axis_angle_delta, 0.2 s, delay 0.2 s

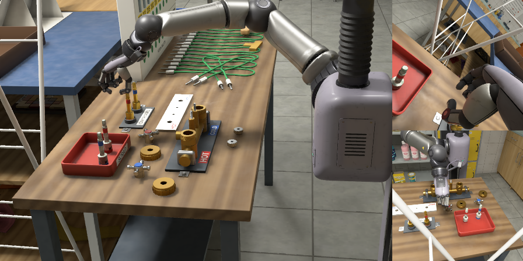R 633 -178 929, 2 11 -99, 99 -14 0, 12, tips 14 22 91, 15 57 92, 5 37 63, -8 34 56. Base. Camera 168 1147 1495, 17 -88 -44, -99 -16 -6

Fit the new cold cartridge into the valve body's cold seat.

position: -0.4 -12.4 0.0; rotation: -0.43 0.11 -0.90 11.3; gripper: 1.3; thumb: 0.0 0.0 0.0; index: 0.0 0.0 0.0; middle: 0.0 0.0 0.0; ring: 0.0 0.0 0.0
base: 0.0 0.0 0.0
